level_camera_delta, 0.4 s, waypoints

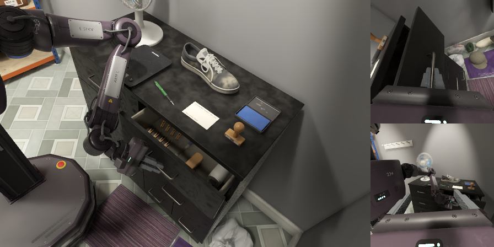R -346 383 139, 33 7 94, 94 -6 -33, 110. L -17 714 391, 85 52 -6, -47 70 -53, 8. Camera 802, 8 77 63, 100 -10 0

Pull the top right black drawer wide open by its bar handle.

R502500502500500500500 L430500420500502500492
